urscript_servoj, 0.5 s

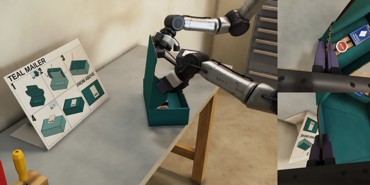R joints 25 13 -34 86 39 -59 -27, 574 -41 190, 42 54 -73, -82 57 -6, 2. L joints 5 35 -26 112 21 -56 14, 488 239 190, 65 -21 -73, -36 -93 -6, 2. Torso joints 601. Base. Camera 349 1280 778, 19 -84 -50, -98 -22 1
servoj([0.4385, 0.2224, -0.5969, 1.5045, 0.6890, -1.0372, -0.4701]) # right
rq_move(249) # right
servoj([0.0803, 0.6139, -0.4504, 1.9495, 0.3699, -0.9839, 0.2380]) # left
rq_move(249) # left
set_torso([0.601])
set_base([0.000, 0.000, 0.0000])

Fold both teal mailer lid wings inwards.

servoj([0.2619, 0.1100, -0.5164, 1.6306, 0.2531, -0.9595, -0.0992]) # right
rq_move(255) # right
servoj([-0.0371, 0.3649, -0.3670, 1.9870, -0.0956, -1.0674, 0.5114]) # left
rq_move(255) # left
set_base([0.000, 0.000, -0.0001])
